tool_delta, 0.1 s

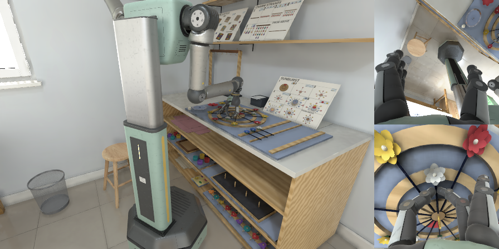R 291 465 1264, -10 99 6, -78 -12 62, 0, tips 0 -11 145, 23 86 142, 0 7 147, -23 78 145. L -222 -7 1557, 0 100 0, 84 0 -53, 126, tips 0 76 145, 23 -74 147, 0 -74 147, -23 -74 147. Base. Camera 1308, -1 38 92, 100 2 0

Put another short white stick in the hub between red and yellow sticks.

R500499507500500500499t500507497i500502499m500490495r500500500 L500500500500500500500 B500500500
